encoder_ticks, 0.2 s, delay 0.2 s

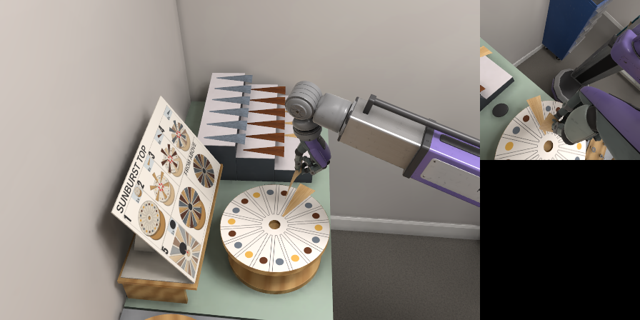R joints 17 102 132 -6 -110 159, 617 -204 288, 46 -2 -89, -88 -5 -46, 0, tips 15 43 122, 23 54 121, 5 53 123, -8 29 64, -17 31 57. Torso joints 691. Base. Camera 633 624 1109, 12 -71 -69, -99 -13 -4
2247,3207,132,1983,799,3858,0,15,43,122,23,54,121,5,53,123,-8,29,64,-17,31,57,691,0,0,2048

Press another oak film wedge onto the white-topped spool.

2176,3186,116,1995,784,3931,0,15,57,116,22,47,118,5,44,119,-8,29,63,-16,31,57,691,0,0,2048
